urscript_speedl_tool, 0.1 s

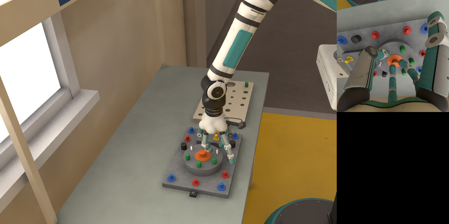R 101 829 984, 1 100 2, -98 1 -17, 30, tips 0 -24 146, 101 -33 138, 14 18 146, -14 18 146, -101 -33 138. Base. Camera 942, -5 56 83, 100 8 0

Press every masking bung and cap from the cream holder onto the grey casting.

speedl(in_tool([-0.227, -0.078, 0.003, 0.00, 0.00, 0.00]), a=5)
rq_move(198)
set_thumb([0.000, 0.000, 0.000])
set_index([0.007, 0.003, -0.015])
set_middle([0.000, 0.000, 0.000])
set_ring([0.000, 0.000, 0.000])
set_little([-0.023, -0.008, -0.025])
set_base([0.000, 0.000, 0.00])
